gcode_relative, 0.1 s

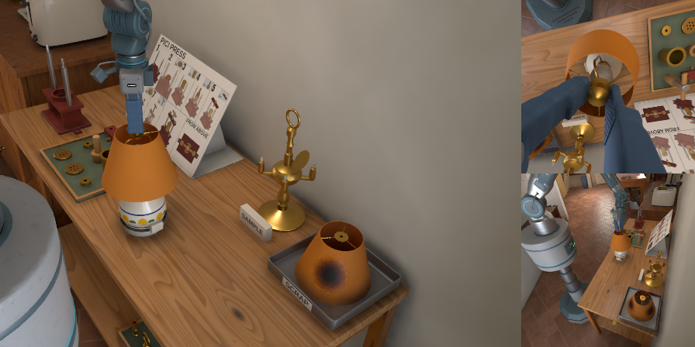R 526 184 299, -1 0 -100, 66 75 0, 25. Base. Camera -142 -660 948, 65 47 -59, 62 -78 7

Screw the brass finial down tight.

G91 G1 X0.8 Y-2.6 Z0.0 A-0.2 B0.0 C-12.0 S0.0
